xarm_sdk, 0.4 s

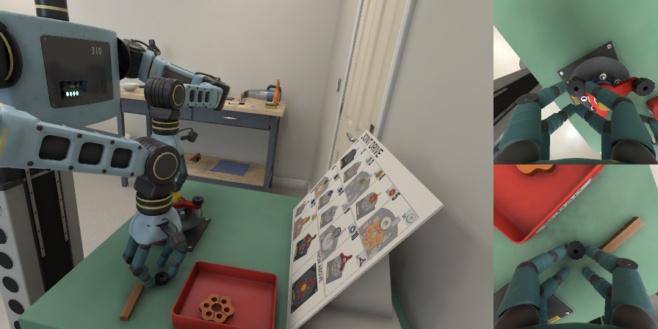R 409 -193 18, 0 0 -100, -56 -83 0, 25, tips 19 -20 131, 19 21 131, -19 17 131, -19 -17 131. L 327 -6 100, 0 0 -100, 89 -45 0, 20, tips 19 18 131, 19 -18 131, -19 -6 128, -19 7 128. Base. Camera 647 -583 403, -20 92 -34, 97 24 9
right.set_servo_cartesian([408.8, -192.5, 18.0, -179.8, 0.1, -34.3])
right.set_gripper_position(188)
right.move_thumb(18.8, -20.3, 131.2)
right.move_index(18.6, 20.6, 131.1)
right.move_middle(-18.6, 16.8, 130.9)
right.move_ring(-18.6, -17.1, 130.7)
left.set_servo_cartesian([327.5, -5.7, 100.0, -179.9, 0.0, 63.4])
left.set_gripper_position(152)
left.move_thumb(18.5, 18.5, 131.2)
left.move_index(18.6, -17.6, 131.4)
left.move_middle(-18.6, -6.3, 127.6)
left.move_ring(-18.6, 6.8, 127.7)
base.move(0.0, 0.0, 0.0)

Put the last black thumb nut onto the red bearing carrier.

right.set_servo_cartesian([409.1, -192.5, 17.9, -179.8, 0.2, -34.4])
right.set_gripper_position(43)
right.move_thumb(18.8, -10.7, 128.2)
right.move_index(18.6, 5.7, 127.0)
right.move_middle(-18.6, 4.5, 126.7)
right.move_ring(-18.6, -4.9, 126.6)
left.set_servo_cartesian([326.8, -4.5, 99.3, -179.8, 0.0, 59.9])
left.set_gripper_position(40)
left.move_thumb(18.5, 11.2, 128.7)
left.move_index(18.6, -6.0, 127.2)
left.move_middle(-18.6, -4.2, 126.5)
left.move_ring(-18.6, 4.2, 126.6)
base.move(0.1, 0.0, 0.0)
